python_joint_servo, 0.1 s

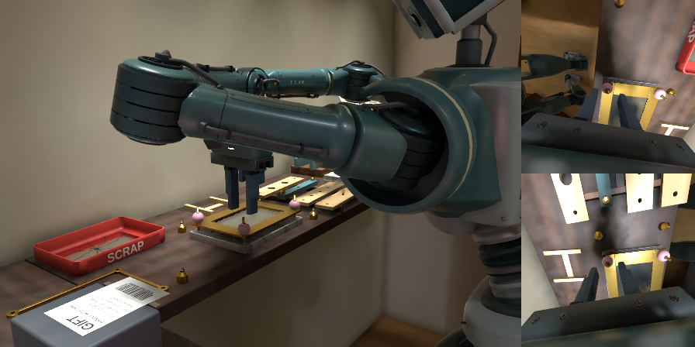R joints 101 10 -91 82 -80 92 -26, 465 18 939, 0 1 -100, -99 -14 0, 36. L joints 113 54 -101 128 105 -88 -22, 346 190 939, 1 0 -100, 100 -7 1, 35. Torso joints 302. Base. Camera -194 821 1191, 60 -76 -23, -79 -62 -2
right.servo_j([1.755, 0.171, -1.594, 1.428, -1.392, 1.600, -0.454])
right.gripper.move(0.036)
left.servo_j([1.968, 0.951, -1.756, 2.226, 1.833, -1.539, -0.392])
left.gripper.move(0.035)
torso.move(0.302)
base.move(0.000, 0.000, 0.000)

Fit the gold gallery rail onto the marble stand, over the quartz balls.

right.servo_j([1.760, 0.241, -1.559, 1.559, -1.389, 1.625, -0.736])
right.gripper.move(0.032)
left.servo_j([1.980, 1.087, -1.749, 2.232, 1.831, -1.598, -0.499])
left.gripper.move(0.027)
